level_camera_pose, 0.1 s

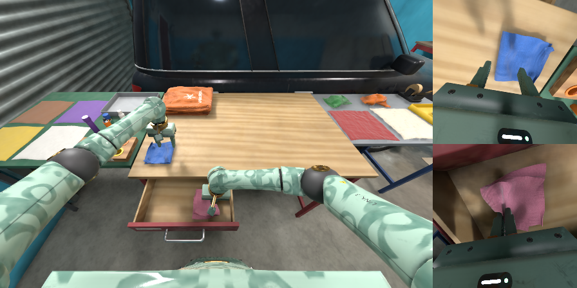R -13 664 237, -12 99 0, -99 -12 0, 4. L -238 520 454, -4 100 0, -100 -4 0, 57. Base. Head 0 49. Camera 1396, 0 75 66, 100 0 0
R497666309488599500401488500004 L441630363496600500400496500057 B500500500 E500500

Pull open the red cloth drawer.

R499668309486599500401486500001 L440630363 E500499
